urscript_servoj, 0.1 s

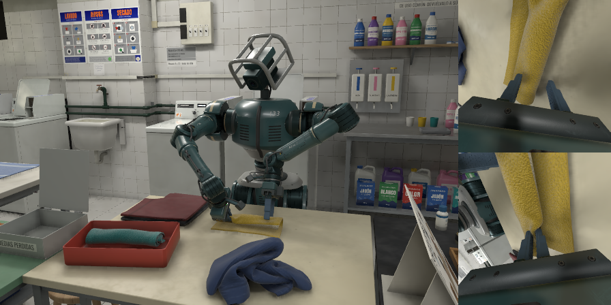R joints 88 5 -118 55 136 -96 -48, 423 -47 853, -67 2 -74, 74 -1 -67, 8. L joints 105 24 -129 128 53 -65 27, 387 96 852, 43 0 -90, -90 0 -43, 51. Torso joints 372. Base. Camera 1731 385 1397, -93 -30 -22, -30 95 -2
servoj([1.5321, 0.0893, -2.0649, 0.9539, 2.3725, -1.6720, -0.8314]) # right
rq_move(236) # right
servoj([1.8409, 0.4115, -2.2543, 2.2413, 0.9269, -1.1281, 0.4707]) # left
rq_move(137) # left
set_torso([0.372])
set_base([0.000, 0.000, 0.0000])

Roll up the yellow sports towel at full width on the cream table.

servoj([1.5318, 0.0887, -2.0649, 0.9526, 2.3728, -1.6727, -0.8315]) # right
rq_move(245) # right
servoj([1.8288, 0.4146, -2.2552, 2.2135, 0.9490, -1.1011, 0.4396]) # left
rq_move(174) # left
